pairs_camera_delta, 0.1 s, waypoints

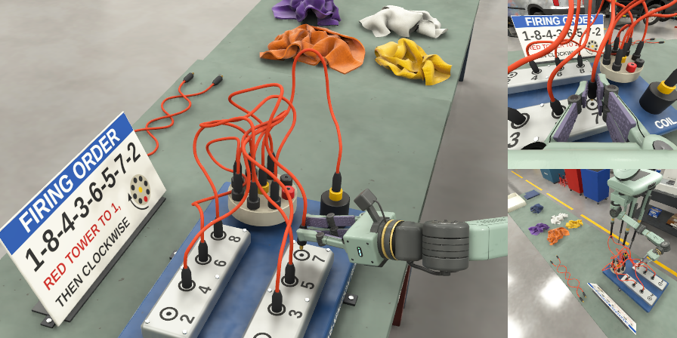R 98 107 1209, -77 -3 64, 58 -47 67, 14. Base. Camera 911, 0 -82 -57

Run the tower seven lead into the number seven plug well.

position x=+0 y=+8 z=+6 rotation rx=+0.1 ry=+0.2 rz=-0.3 grip=-14 | base forward=-1 left=+0 turn_left=+0.0
